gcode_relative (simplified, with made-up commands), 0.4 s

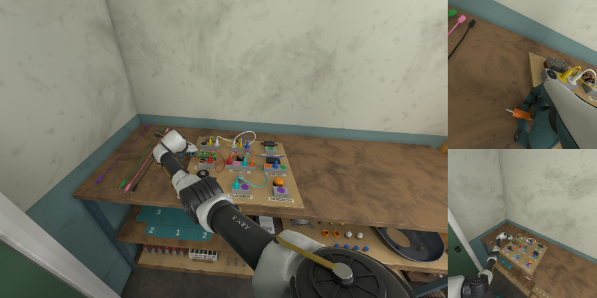R 713 -364 -7, 16 7 -98, 40 -92 0, 0, tips 16 35 105, 20 55 107, 6 43 69, -10 40 61, -21 39 55. Base. Head -41 34. Camera 92 -62 561, 59 -54 -60, -65 -76 4

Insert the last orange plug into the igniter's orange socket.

G91 G1 X-8.9 Y-20.7 Z65.2 A-2.2 B1.7 C0.2 S0.0
M100 (thumb) -0.3 -7.0 4.0
M100 (index) -1.8 5.8 3.6
M100 (middle) 0.1 0.1 -4.0
M100 (ring) 0.1 0.0 -1.9
M100 (little) -0.9 0.9 -3.0
